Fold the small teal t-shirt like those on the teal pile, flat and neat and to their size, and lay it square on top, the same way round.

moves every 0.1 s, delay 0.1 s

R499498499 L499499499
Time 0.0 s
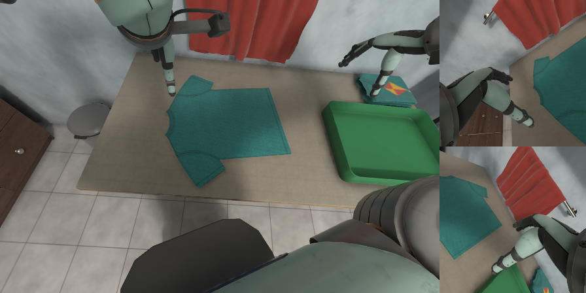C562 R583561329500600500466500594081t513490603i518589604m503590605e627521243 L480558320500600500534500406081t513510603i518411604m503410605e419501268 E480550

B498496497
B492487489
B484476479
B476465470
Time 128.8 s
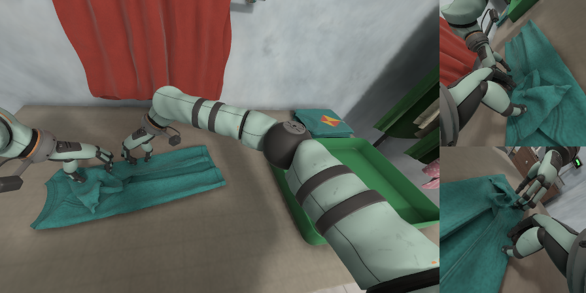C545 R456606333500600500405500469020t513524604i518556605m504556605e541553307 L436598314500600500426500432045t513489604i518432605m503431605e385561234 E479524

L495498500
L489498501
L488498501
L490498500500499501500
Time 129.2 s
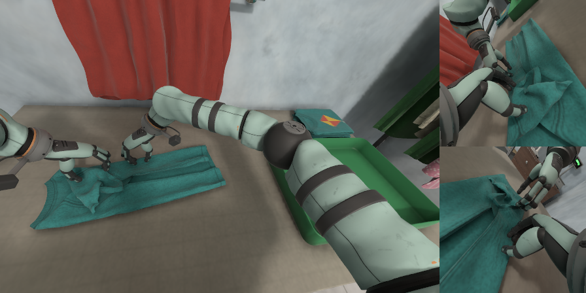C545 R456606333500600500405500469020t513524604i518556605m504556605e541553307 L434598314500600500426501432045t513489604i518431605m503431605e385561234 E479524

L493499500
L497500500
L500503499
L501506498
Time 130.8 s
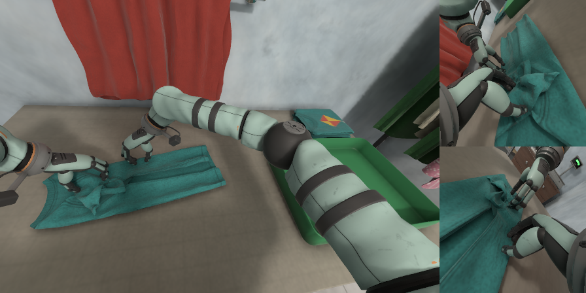C545 R456606333500600500405500469020t513524604i518556605m504556605e541553307 L434604309500600500427500432045t513489604i518431605m503431605e383563229 E479524

L508499489
L508499489
L508498489
L509498489
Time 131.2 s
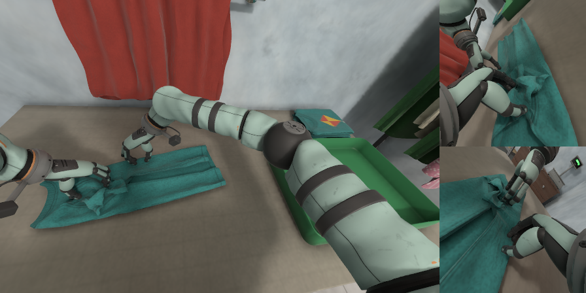C545 R456606333500600500405500469020t513524604i518556605m504556605e541553307 L437604305500600500427500432045t513489604i518431605m503431605e382563227 E479524

L509498490
L508498490
L507499490
L507499490
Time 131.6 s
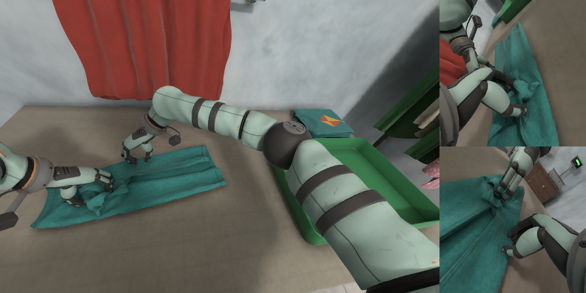C545 R456606333500600500405500469020t513524604i518556605m504556605e541553307 L440604301500600500427500432045t513489604i518431605m503431605e381562225 E479524

L508498491
L507498492
L506498493
L506498494
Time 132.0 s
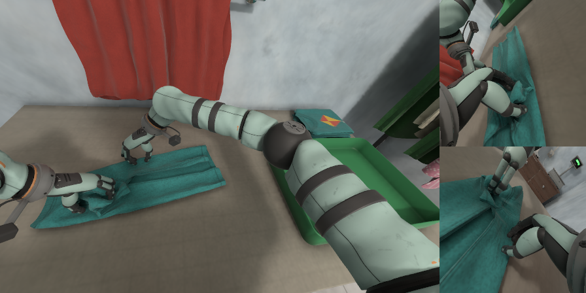C545 R456606333500600500405500469020t513524604i518556605m504556605e541553307 L443604297500600500427500432045t513489604i518431605m503431605e380562224 E479524

L506495495
L505492495
L504489496
L504489496
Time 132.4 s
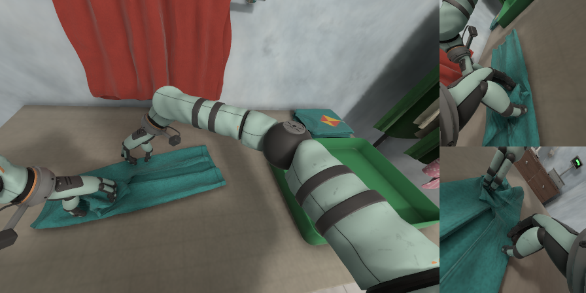C545 R456606333500600500405500469020t513524604i518556605m504556605e541553307 L445602295500600500427500432045t513489604i518431605m503431605e380561224 E479524

L503492497
hold
hold
L501499500
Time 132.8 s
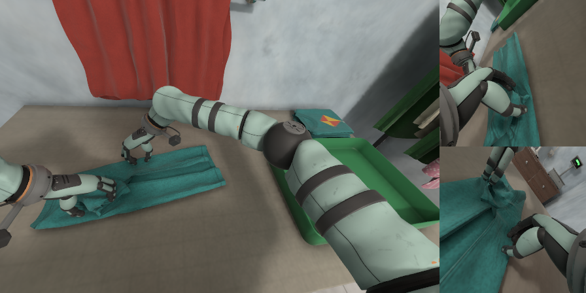C545 R456606333500600500405500469020t513524604i518556605m504556605e541553307 L445599294500600500427500432045t513489604i518431605m503431605e380560224 E479524

hold
hold
L499494502500502500500
L497490505500503500500
L495490506500504500500
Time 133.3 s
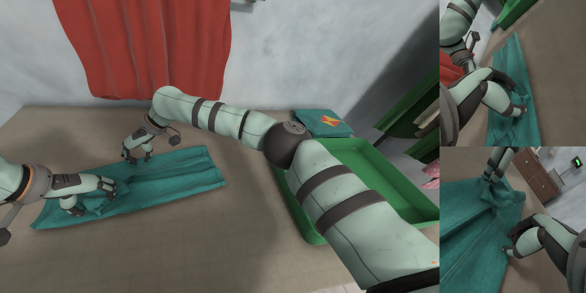C545 R456606333500600500405500469020t513524604i518556605m504556605e541553307 L445598295500600500426500433045t513489604i518431605m503431605e380559225 E479524

L495491506500504500500
L494493507500505500500
L494495507500505499500
L492497508500506500500
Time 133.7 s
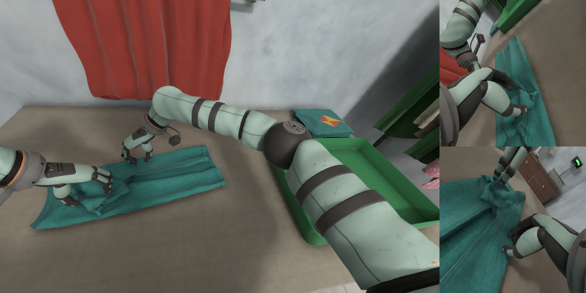C545 R456606333500600500405500469020t513524604i518556605m504556605e541553307 L442595299500600500421500438045t513489604i518431605m503431605e381558227 E479524

L490498510500508501500
L489499512500509500500
L489500513500510500500
L488500513500511500500
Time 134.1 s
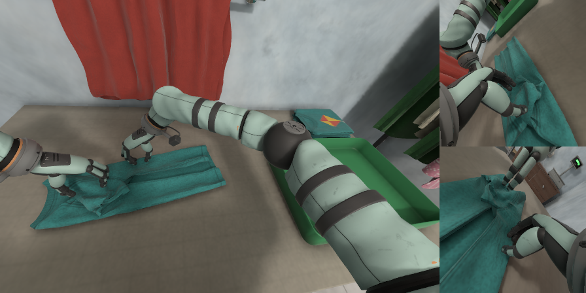C545 R456606333500600500405500469020t513524604i518556605m504556605e541553307 L438595303501600500415500447045t513489604i518431605m503431605e382559229 E479524

L487500513501511500500
L488500511501510501500
L490501510500508501500
L493501508500506500500
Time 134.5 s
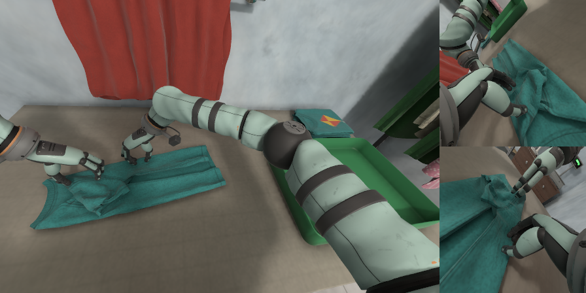C545 R456606333500600500405500469020t513524604i518556605m504556605e541553307 L432596309501600500408501462045t513489604i518431605m503431605e385561234 E479524

L495501505500504500500
L498503502
L499505501
L500507500
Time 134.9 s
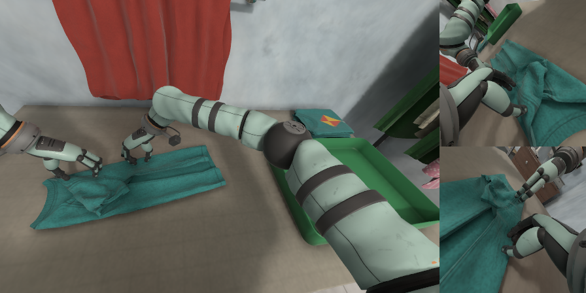C545 R456606333500600500405500469020t513524604i518556605m504556605e541553307 L429598311501600499405501468045t513489604i518431605m503431605e387562237 E479524

L501508500
L501509500
L501509500
L501508500
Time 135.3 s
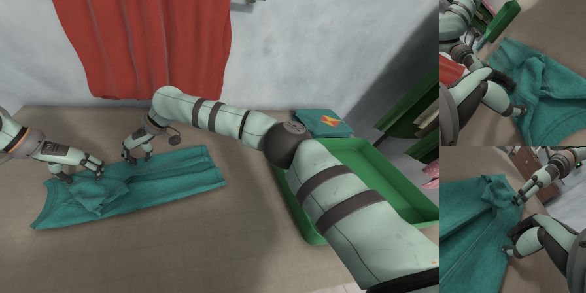C545 R456606333500600500405500469020t513524604i518556605m504556605e541553307 L429602312501600499405501468045t513489604i518431605m503431605e388564237 E479524

L501507500
L500505500
L500503500
L501501501
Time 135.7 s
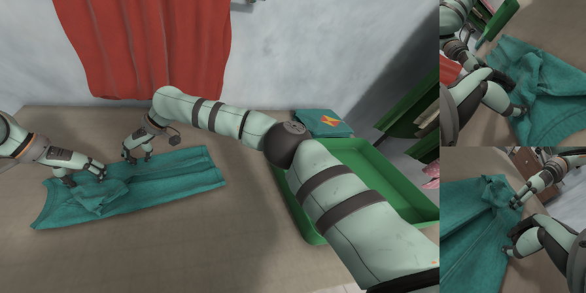C545 R456606333500600500405500469020t513524604i518556605m504556605e541553307 L429605312501600500405501468045t513489604i518431605m503431605e388566237 E479524

L500500502500500501500
L499500503t500501500
L499500503i500500501
L499499504
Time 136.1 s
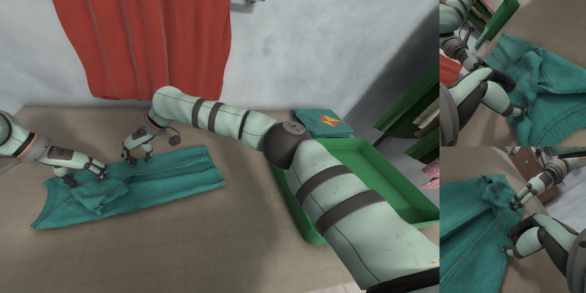C545 R456606333500600500405500469020t512524604i518556605m504556605e541554307 L429606313500600500405500468045t513489604i518431605m504432605e389566238 E479524

L499499505
L499500506
L498500506
L498500507i499501500m499500501
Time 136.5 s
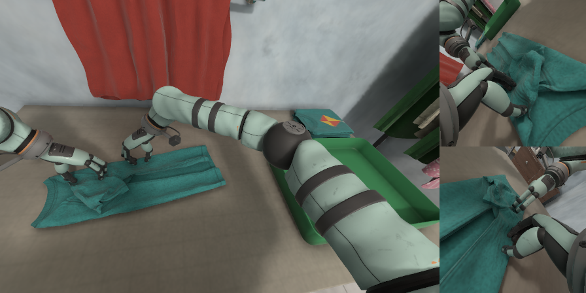C545 R456606333500600500405500469020t512524604i518556605m504556605e541553307 L428606316501600500405500468046t513490604i518431606m504432605e391566240 E479524

L498500507
L497500507
L498500507
L499500505i500500499
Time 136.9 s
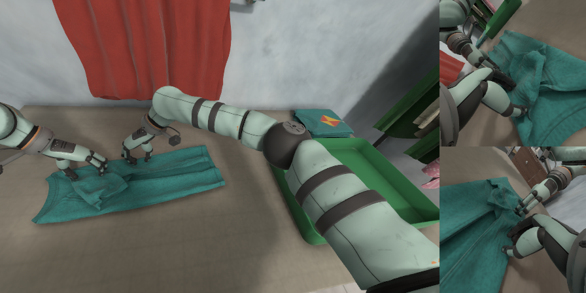C545 R456606333500600500405500469020t512524604i518556605m504556605e541554307 L427606319501600500405501468046t513490604i518432606m503432605e393566243 E479524

hold
hold
Lm500499500
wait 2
R501493499 Lm499499500
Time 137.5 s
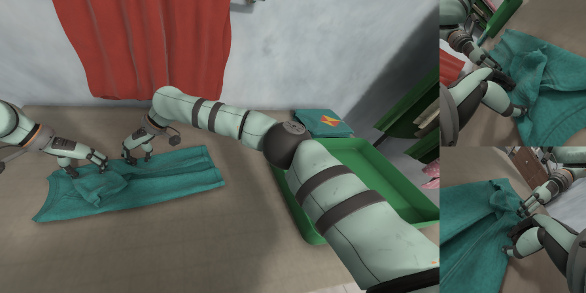C545 R456606333500600500405500469020t512524604i518556605m504556605e541554307 L427606320501600500405500468046t513490604i518432605m504432605e393566243 E479524

R501488498t500498500i500502500m500502500
R501486498t500495500i500504500m500504500
R501486497t500494500i500505500 Li499500501m499498501
R502488497
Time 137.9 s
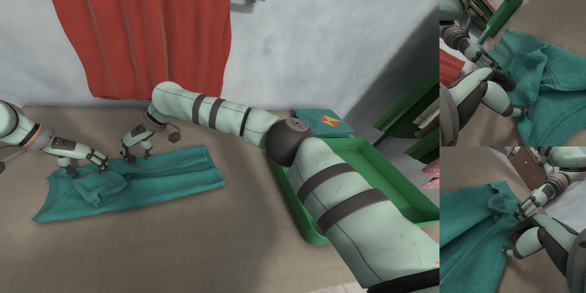C545 R456602333500600500405500469023t512522604i518557605m504558605e542551307 L427606320501600500405500468046t513490604i518432605m503432605e393566243 E479524

R502489496500501500500
R502489490500503499500m500501500
R503489484500505498500
R503489478500507498500
